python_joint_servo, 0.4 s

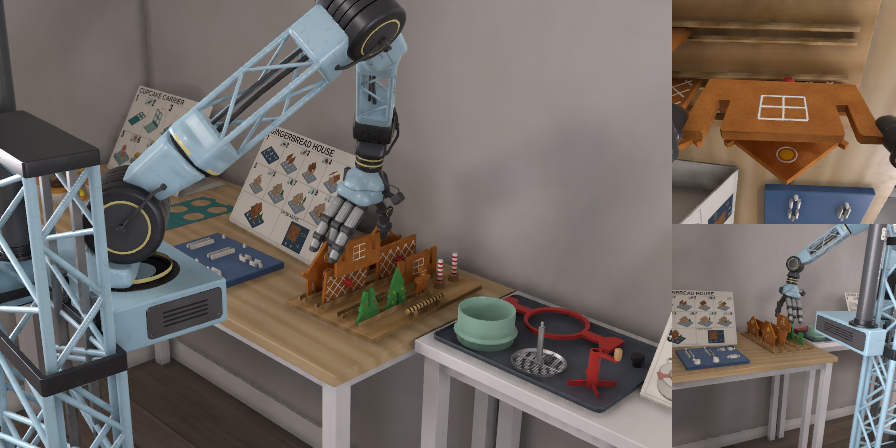R joints 33 48 55 111 -44 45 -141, 663 123 167, -2 14 -99, -99 -10 1, 134, tips 0 -81 176, 30 106 171, 0 77 178, -30 106 171. Torso joints 577. Camera -539 -1314 908, 58 73 -35, 79 -62 1
arm.servo_j([0.575, 0.836, 0.964, 1.937, -0.760, 0.791, -2.465])
arm.gripper.move(0.134)
arm.move_thumb(0.000, -0.081, 0.176)
arm.move_index(0.030, 0.106, 0.171)
arm.move_middle(0.000, 0.077, 0.178)
arm.move_ring(-0.030, 0.106, 0.171)
torso.move(0.577)

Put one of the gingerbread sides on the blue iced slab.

arm.servo_j([0.553, 0.757, 1.051, 1.913, -0.666, 0.881, -2.443])
arm.gripper.move(0.119)
arm.move_thumb(0.000, -0.066, 0.179)
arm.move_index(0.030, 0.095, 0.176)
arm.move_middle(0.000, 0.051, 0.181)
arm.move_ring(-0.030, 0.096, 0.176)
